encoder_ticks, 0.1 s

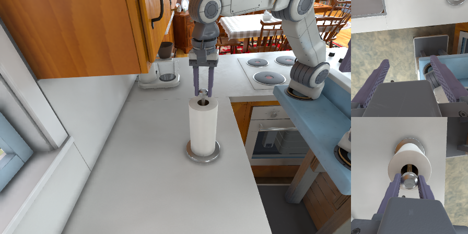R joints -25 30 62 0 87 128, 724 21 277, 0 0 -100, -97 23 0, 31. L joints 29 -2 69 0 114 -29, 521 317 467, 0 0 -100, 0 -100 0, 80. Torso joints 780. Camera 760 557 599, 9 -78 -61, -99 -5 -8
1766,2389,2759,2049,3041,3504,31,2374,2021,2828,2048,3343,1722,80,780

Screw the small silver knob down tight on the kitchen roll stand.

1765,2390,2756,2047,3045,3670,0,2374,2021,2828,2048,3343,1722,80,780
